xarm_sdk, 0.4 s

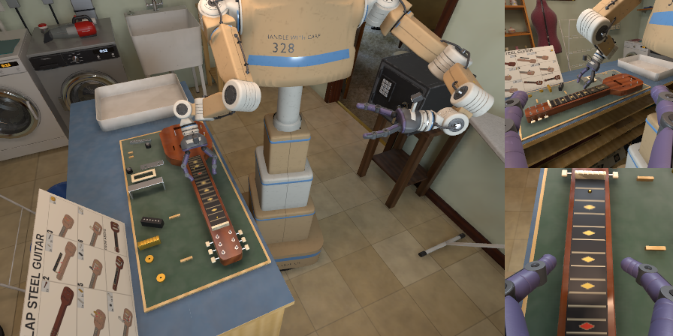R 297 -375 124, 64 17 -75, 25 -97 -1, 68, tips 0 -43 146, 0 42 147. L 381 129 372, -25 -97 -7, -97 25 0, 126, tips 0 75 146, 0 -74 147. Base. Camera 1035 -287 888, -69 9 -71, 13 99 -1
right.set_servo_cartesian([297.5, -375.4, 123.6, -179.6, -41.0, 14.1])
right.set_gripper_position(460)
right.move_thumb(0.0, -42.6, 145.7)
right.move_index(0.0, 42.3, 146.6)
left.set_servo_cartesian([380.9, 129.2, 371.8, 176.6, -86.0, -101.2])
left.set_gripper_position(850)
left.move_thumb(0.0, 74.6, 146.0)
left.move_index(0.0, -74.1, 146.5)
base.move(0.0, 0.0, 0.0)

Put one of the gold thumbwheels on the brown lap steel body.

right.set_servo_cartesian([296.9, -375.4, 123.6, -179.6, -41.0, 14.1])
right.set_gripper_position(459)
right.move_thumb(0.0, -43.2, 145.6)
right.move_index(0.0, 41.9, 146.6)
left.set_servo_cartesian([380.0, 128.6, 372.3, 176.3, -86.0, -100.9])
base.move(29.7, 2.5, 1.8)
